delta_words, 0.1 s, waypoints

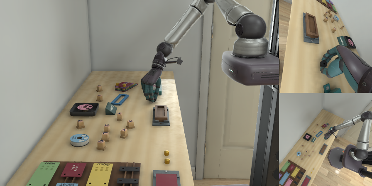R 58 499 1407, 0 100 0, -61 0 -79, 19, tips 15 28 124, 24 62 126, 6 61 125, -10 40 64, -21 39 57. Base. Camera 516, 0 32 95, 100 1 0

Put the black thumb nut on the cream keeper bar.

R up 22 tipaway 0 close 16t502514497i499490497m500495498r500500496l500500497 B500500500
